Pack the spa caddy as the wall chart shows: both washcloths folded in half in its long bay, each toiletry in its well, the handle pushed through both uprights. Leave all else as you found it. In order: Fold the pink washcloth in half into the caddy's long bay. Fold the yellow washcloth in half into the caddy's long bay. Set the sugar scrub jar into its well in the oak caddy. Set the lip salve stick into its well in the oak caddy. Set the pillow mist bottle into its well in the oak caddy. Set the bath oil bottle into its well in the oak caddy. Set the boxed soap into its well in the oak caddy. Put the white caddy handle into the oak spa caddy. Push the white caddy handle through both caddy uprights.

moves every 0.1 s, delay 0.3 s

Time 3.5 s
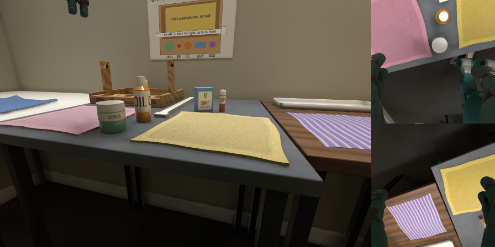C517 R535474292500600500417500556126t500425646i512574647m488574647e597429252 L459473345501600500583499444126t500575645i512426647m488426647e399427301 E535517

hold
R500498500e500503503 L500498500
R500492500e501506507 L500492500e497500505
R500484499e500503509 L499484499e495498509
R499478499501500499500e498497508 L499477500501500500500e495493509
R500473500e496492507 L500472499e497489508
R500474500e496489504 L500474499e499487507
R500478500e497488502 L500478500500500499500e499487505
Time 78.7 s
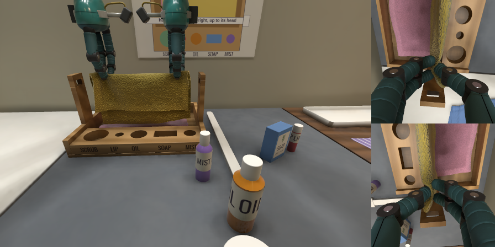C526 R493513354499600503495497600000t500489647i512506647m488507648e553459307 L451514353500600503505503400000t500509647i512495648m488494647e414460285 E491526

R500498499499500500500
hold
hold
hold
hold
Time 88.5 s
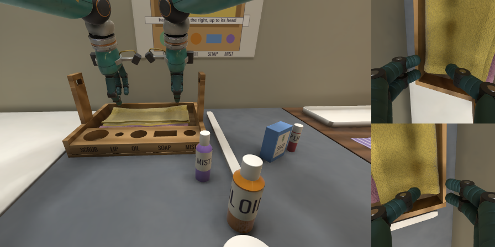C526 R491534379498594534496466594035t500473645i512525646m488525646e546469306 L449536375498594534504534406035t500526645i512474647m488475646e420472287 E491526

R500498500
hold
hold
R501494499t500497500i500503500m500503500 L503500495500502500500t500508500i500492500m500491500
R502487498499500500500 L507500488499504500500t500517500i500483500m500483500
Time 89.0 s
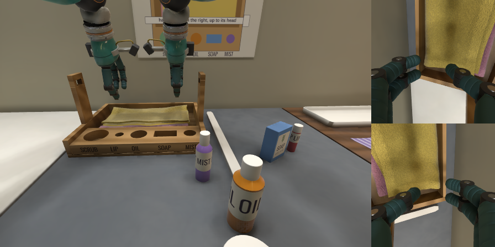C526 R491531377498594534496466594035t500473645i512525646m488525647e547468306 L449532374498594534504534406034t500526645i512474647m488475647e418470287 E491526

R505475497498500501500m500503500 L512499479498508500500t500521500i500479500m500478500
R509466495496500502500 L519498470497511500500
R516460490495500502500 L523496463497513500500
R523460486495500502500 L525495459496515501500
R531467482495501502500e540480498 L526494458496515501500
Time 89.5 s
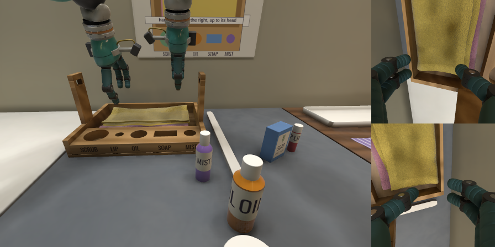C526 R494521375497595531497469595041t500471645i512528646m488528647e551462307 L455531365502595532494532405073t500546646i512456647m488455647e412469284 E491526

R536476478495501502500 L527493458496515501500t500501500
R541487475495500502500 L527493458496515501500
R543495474495500502500 L526492459496515501500
R543503474494500502500 L526493458495516501500
R542507474494501502500 L526492458496516502500
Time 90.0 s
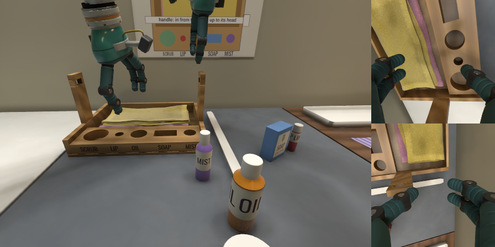C526 R511505365493597523498477597041t500470645i512528646m488528647e574454305 L469528341508597524467525409079t500549646i512453647m488452647e405466282 E491526

R542511474495501502500e545501480 L527492459496515502500
R542514474495500502500e542500478 L527493458496515502500
R542516475495500502500 L527493458496515502500
R541518475495500502500 L526495458496515503500
R540518476495500502500 L527495459497515503500
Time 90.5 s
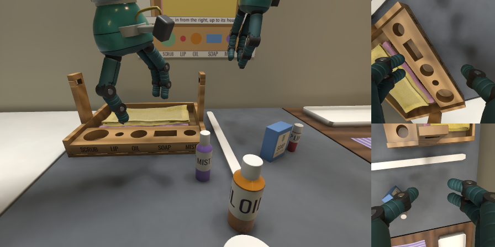C526 R534509350489598515500485599041t500470645i512528646m488528647e599454295 L483524318510598515441518421079t500549646i512453647m488452647e407464282 E491526

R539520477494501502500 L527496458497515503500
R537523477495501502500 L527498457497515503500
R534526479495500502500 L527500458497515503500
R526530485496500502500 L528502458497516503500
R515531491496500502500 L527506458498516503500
